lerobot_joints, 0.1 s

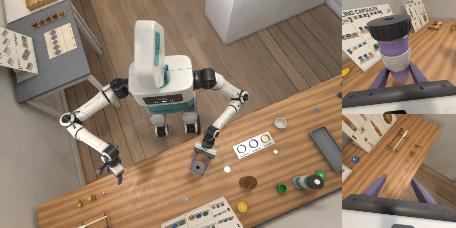R joints 97 58 -90 114 -111 95 100, 505 -329 227, 36 -28 -89, -71 -70 -7, 90. L joints 3 44 -28 128 -160 45 24, 495 144 105, 76 -41 -50, -47 -88 1, 63. Torso joints 368. Base. Camera 584 133 1389, -34 -9 -94, 6 99 -12
{"right_j1.pos": 96.8, "right_j2.pos": 58.3, "right_j3.pos": -89.6, "right_j4.pos": 114.2, "right_j5.pos": -111.5, "right_j6.pos": 95.4, "right_j7.pos": 100.3, "right_grip.pos": 70, "left_j1.pos": 3.0, "left_j2.pos": 44.2, "left_j3.pos": -27.9, "left_j4.pos": 127.5, "left_j5.pos": -159.5, "left_j6.pos": 45.1, "left_j7.pos": 23.7, "left_grip.pos": 50, "t1.pos": 367.9, "forward.pos": 0.0, "left.pos": 0.0, "turn_left.pos": 0.0}

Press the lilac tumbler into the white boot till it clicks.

{"right_j1.pos": 96.3, "right_j2.pos": 63.0, "right_j3.pos": -91.2, "right_j4.pos": 118.2, "right_j5.pos": -116.4, "right_j6.pos": 91.9, "right_j7.pos": 92.1, "right_grip.pos": 70, "left_j1.pos": -8.3, "left_j2.pos": 46.5, "left_j3.pos": -16.9, "left_j4.pos": 131.2, "left_j5.pos": -161.6, "left_j6.pos": 43.9, "left_j7.pos": 26.1, "left_grip.pos": 42, "t1.pos": 367.6, "forward.pos": -0.2, "left.pos": 0.0, "turn_left.pos": 0.0}
